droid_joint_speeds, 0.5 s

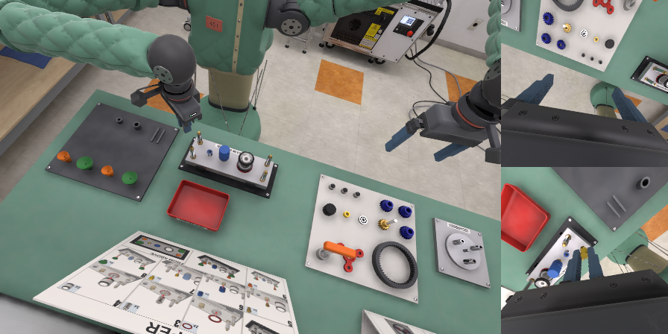R joints 103 33 -84 112 -75 98 -55, 652 -18 142, 0 -1 -100, -69 -73 1, 14. L joints -17 126 24 97 124 -89 20, 688 532 273, 0 0 -100, 0 -100 0, 110. Torso joints 480. Base. Camera 1011 140 678, -45 6 -89, -14 98 13

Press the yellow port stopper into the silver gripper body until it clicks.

[-0.07, -0.21, 0.03, -0.14, -0.08, -0.01, -0.62, 0.94, 0.00, 0.00, 0.00, 0.00, 0.00, 0.00, 0.00, 0.00, 0.000, 0.000, 0.000, 0.000]
